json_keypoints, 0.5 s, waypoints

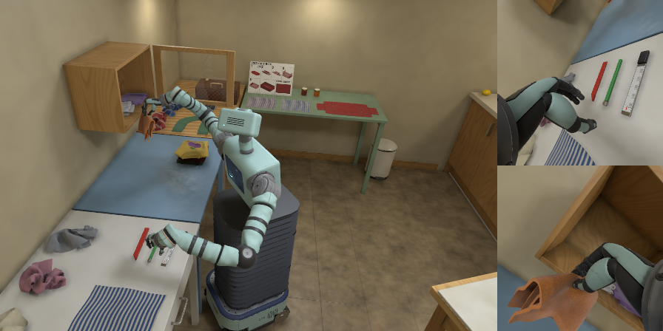R 398 -502 436, 47 -13 -87, 72 -51 47, 3, tips 3 27 104, 16 40 105, 2 45 108. L 547 179 142, 5 -13 -99, -39 91 -14, 42, tips 12 -12 104, 18 -67 105, 4 -67 105. Base. Camera 729 1254 1227, -41 -74 -54, -89 46 5
{"right": {"points": [341.4, -485.6, 541.1, 389.7, -496.0, 431.1, 405.9, -507.5, 441.6], "thumb": [2.7, 27.4, 103.8], "index": [16.0, 39.9, 104.6], "middle": [1.6, 45.2, 107.8]}, "left": {"points": [540.8, 194.8, 261.1, 534.8, 207.8, 137.9, 559.3, 151.1, 146.5], "thumb": [12.5, -11.8, 104.5], "index": [17.8, -66.6, 105.2], "middle": [3.6, -66.9, 105.1]}, "base": [0.0, 0.0, 0.000]}

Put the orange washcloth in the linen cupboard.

{"right": {"points": [392.9, -493.8, 543.1, 429.6, -526.0, 433.0, 439.5, -540.7, 442.4], "thumb": [14.8, 50.0, 96.3], "index": [16.2, 28.2, 99.4], "middle": [4.1, 33.3, 101.4]}, "left": {"points": [540.8, 195.3, 261.0, 534.7, 208.2, 137.8, 559.3, 151.3, 146.5], "thumb": [12.6, -11.5, 104.5], "index": [17.9, -67.3, 105.4], "middle": [3.4, -67.1, 105.0]}}
